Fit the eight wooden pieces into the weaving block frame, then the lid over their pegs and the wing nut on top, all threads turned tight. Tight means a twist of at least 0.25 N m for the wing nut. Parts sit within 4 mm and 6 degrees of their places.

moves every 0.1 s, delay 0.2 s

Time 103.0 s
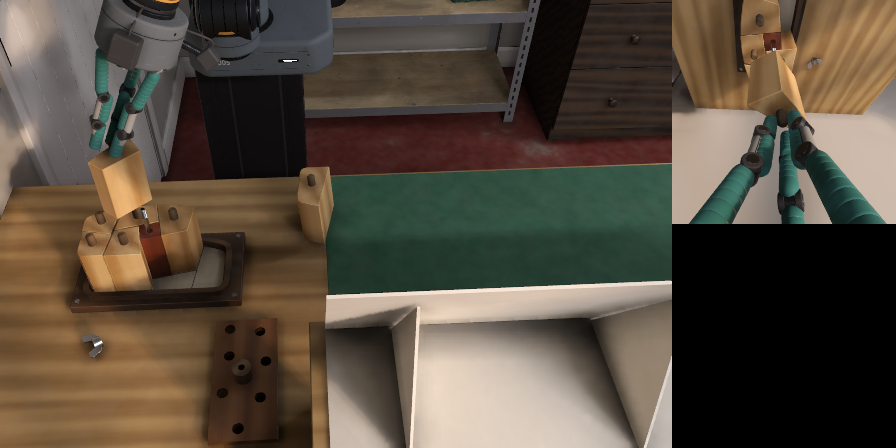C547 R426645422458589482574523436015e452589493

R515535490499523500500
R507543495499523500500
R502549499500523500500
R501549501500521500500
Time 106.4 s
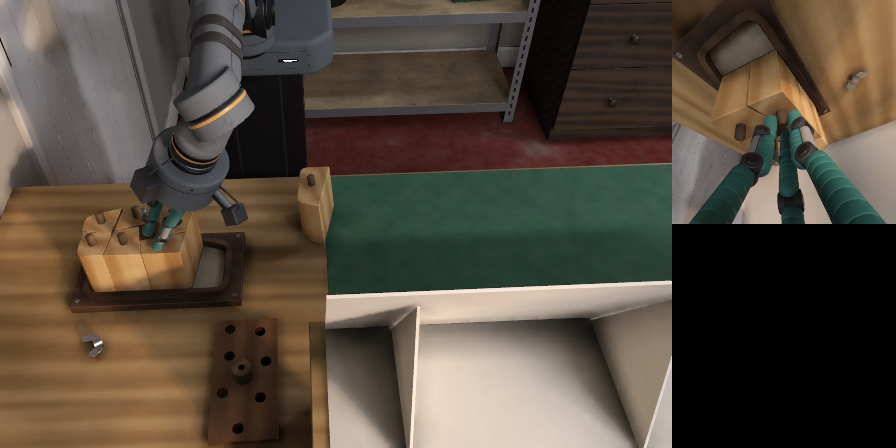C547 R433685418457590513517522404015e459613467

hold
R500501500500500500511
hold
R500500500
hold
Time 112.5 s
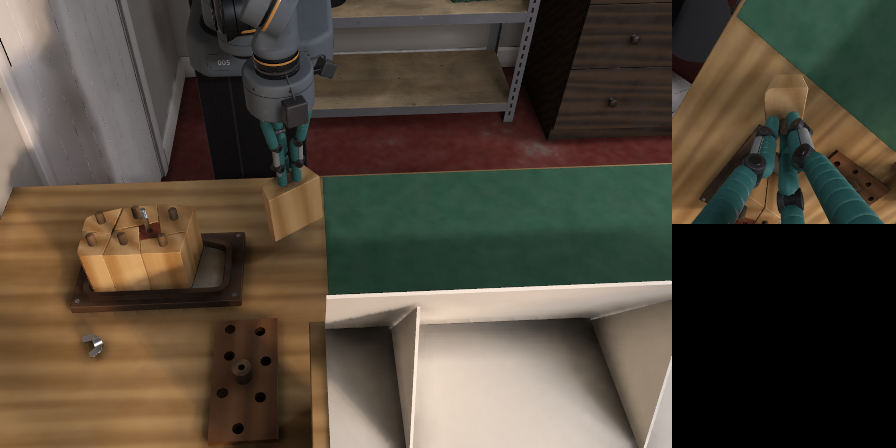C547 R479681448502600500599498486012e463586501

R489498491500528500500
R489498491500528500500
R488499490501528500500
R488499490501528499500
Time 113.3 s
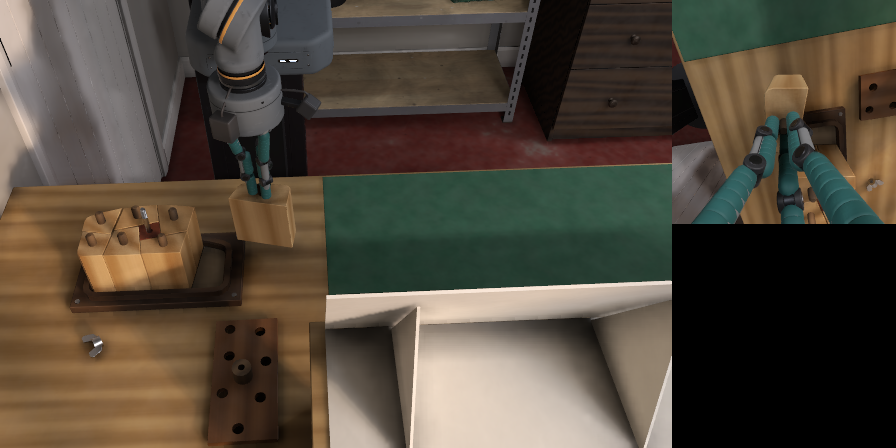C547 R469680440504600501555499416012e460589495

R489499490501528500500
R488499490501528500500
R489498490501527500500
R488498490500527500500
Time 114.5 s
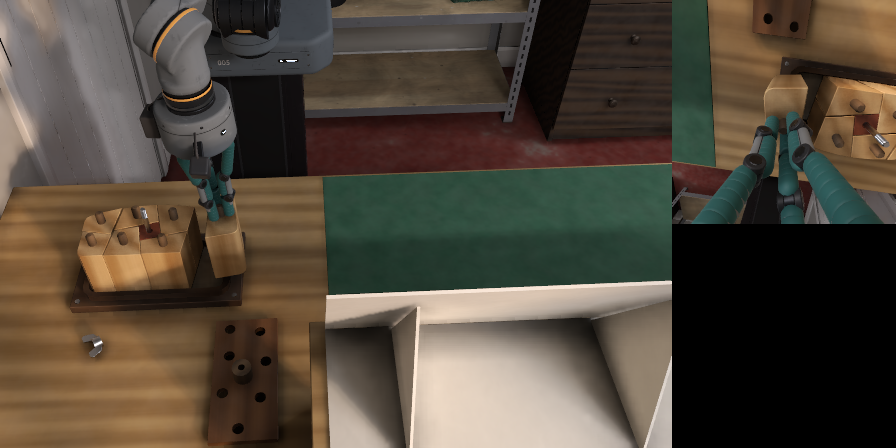C547 R455679427505600502438505422012e454596483

R488507500500503500500
R494504501
R498501501
hold
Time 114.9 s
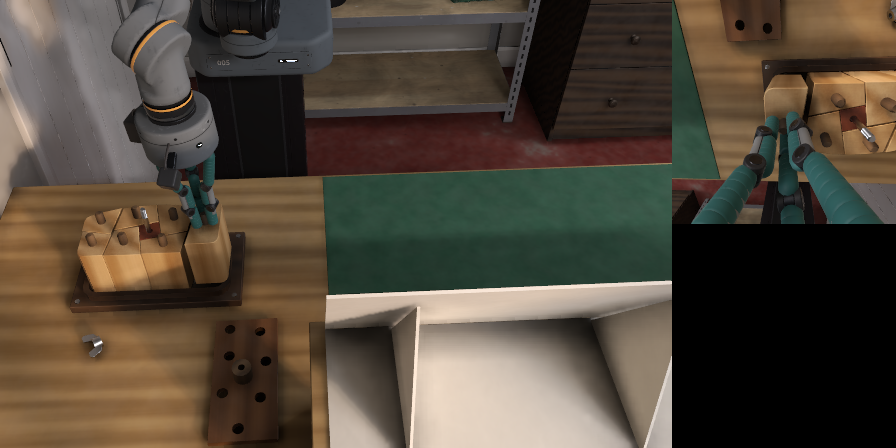C547 R449682426506600502428505430012e451598482

hold
R500499500
R498500499500500501500
R496500499500499502500
R496501500500498502500
R497503500500499502500
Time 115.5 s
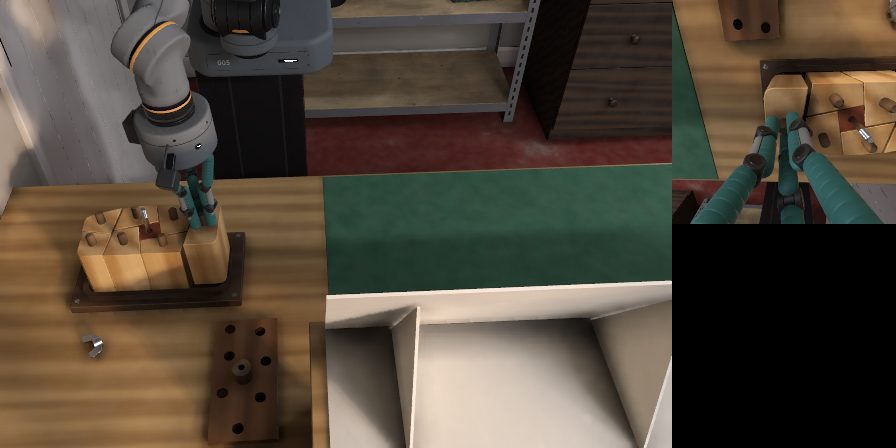C547 R449683426505600502429505430012e451598481

R499504500
R500505500
R500505501
R500505501
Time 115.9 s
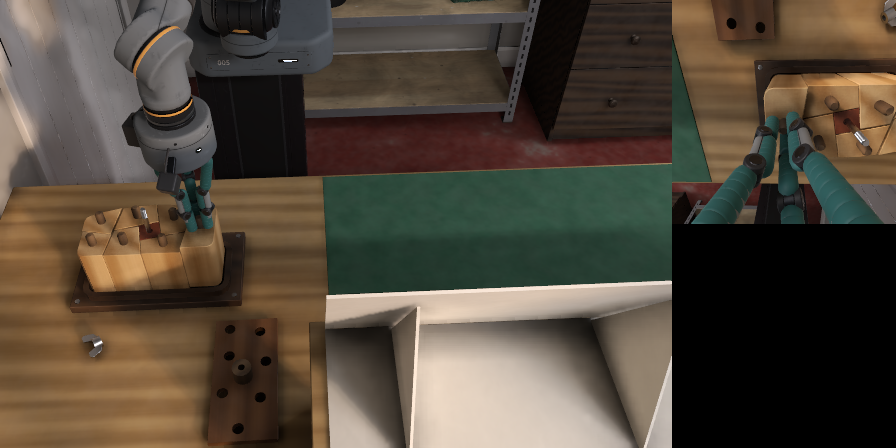C547 R448684425502600502430503429012e451598481

R500504501
R500503500
R500502500
hold
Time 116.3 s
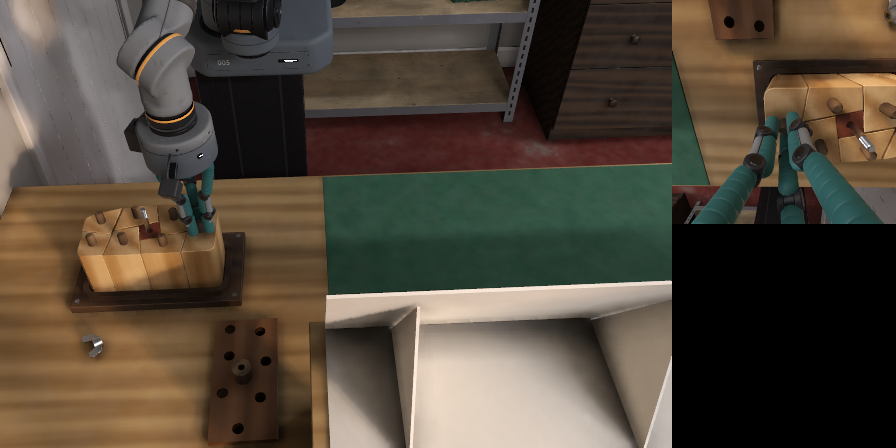C547 R448687425502600502429503429012e452599481

R500499500
hold
hold
hold
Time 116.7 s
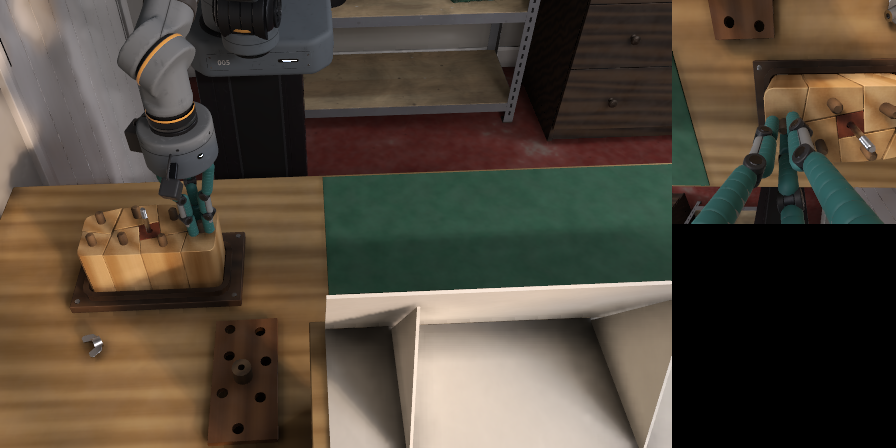C547 R448687425502600502429503429012e452599481

hold
hold
R500500500500500500512
hold
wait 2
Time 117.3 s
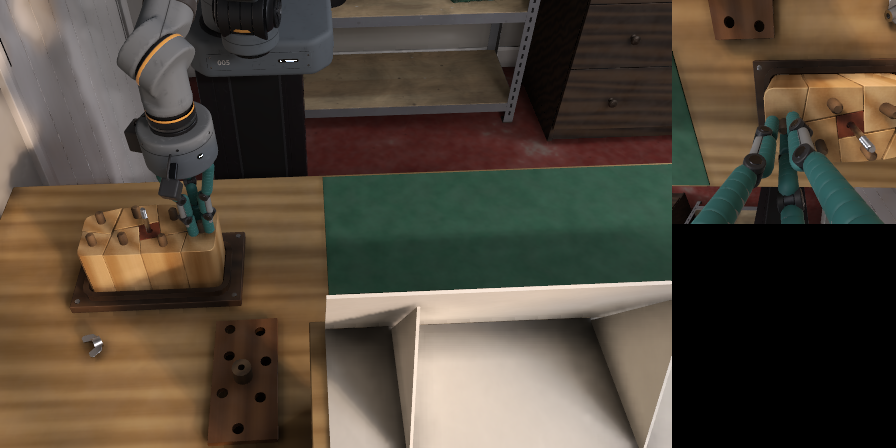C547 R448686425502600502429503429013e452599481

R500497500
R500490500
R501485494498498501503
R504485486496496502500
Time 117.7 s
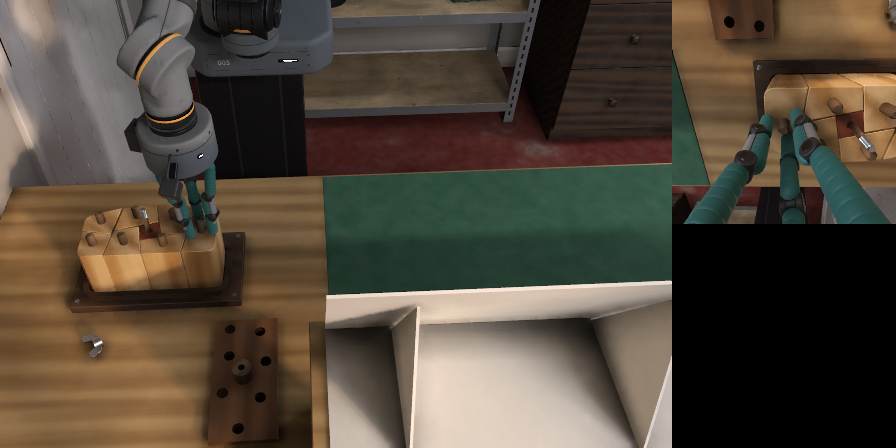C547 R448686425502600502429503429024e452599481

R510491473493494504507
R515501459489491506500
R518508449486489508508
R519511445485488510500
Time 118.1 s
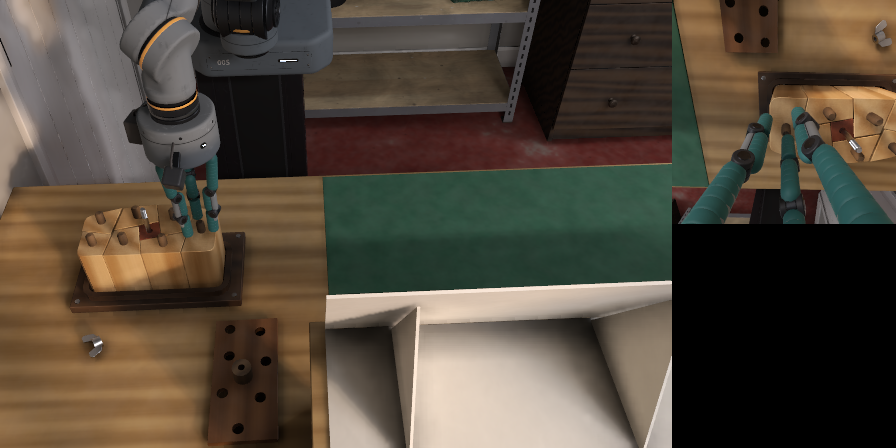C547 R450680419499600496433496426030e453599480

R519514445485488511509
R518519448485488511500
R517524452486489510507
R517528458488491510500
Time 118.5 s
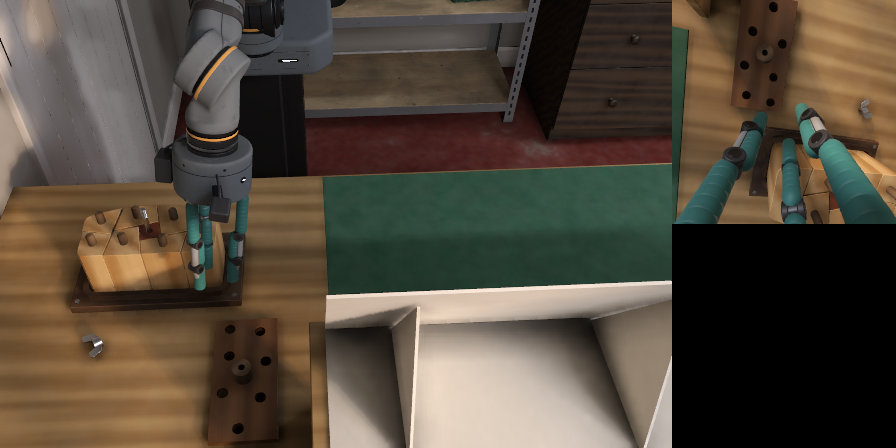C547 R458685397489596475449473418042e462606474

R515526469491494507500
R512519481495497503500
R506511491
hold
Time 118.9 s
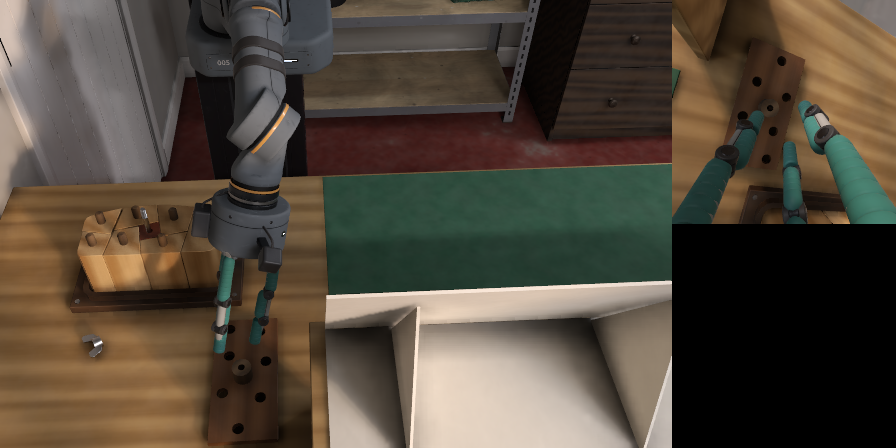C547 R465696381481589459464455418049e470617467

R501501499499499500500
hold
hold
R499506498
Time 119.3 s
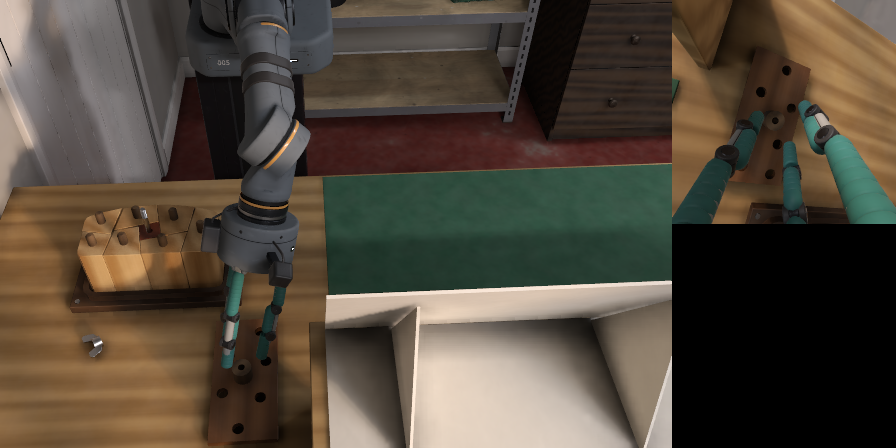C547 R467699378481588457465453419049e472620466

R499512496
R498517494
R498518493
R497516494
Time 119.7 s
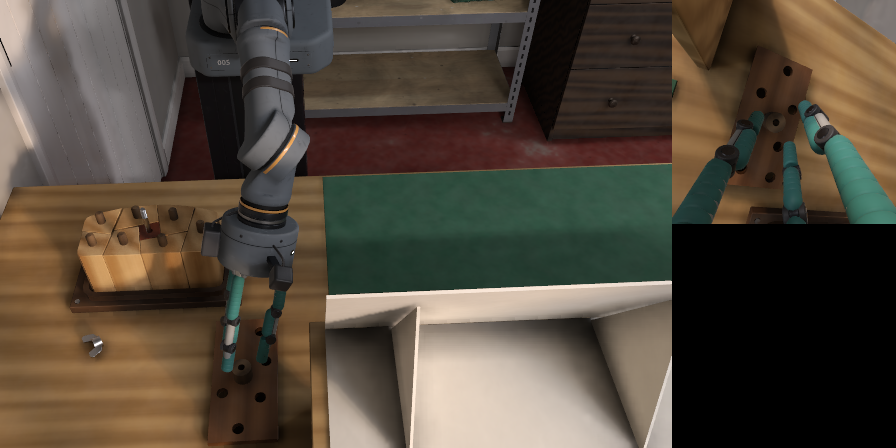C547 R467701377481588457465453419049e472622465

R498511496500500500460
R499506498500500500460
R500503499500500500460
R500501500499500500460
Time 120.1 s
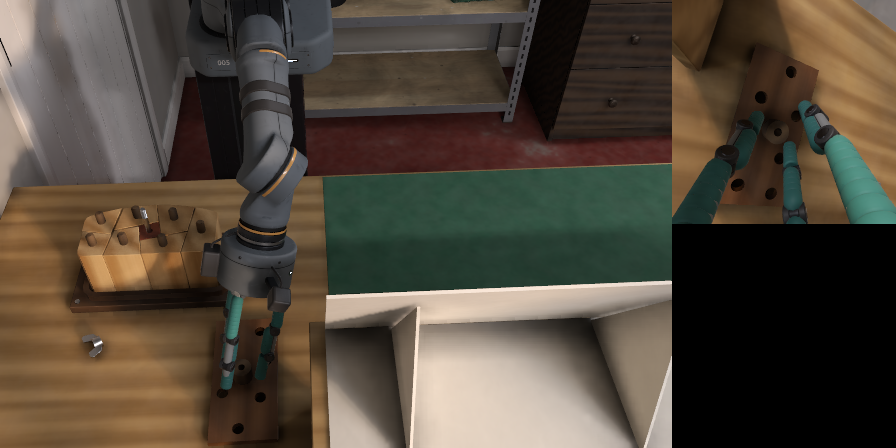C547 R466708375481588457465453419049e471627463

R500500500499500500463
R500500501500500500500
hold
hold
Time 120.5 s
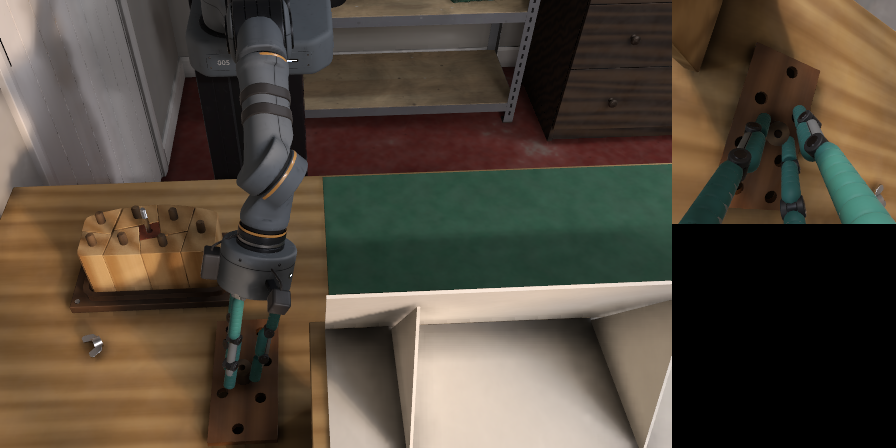C547 R466708375481588456465452419032e471627463

hold
hold
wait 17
R500493500
R500484500500498500500
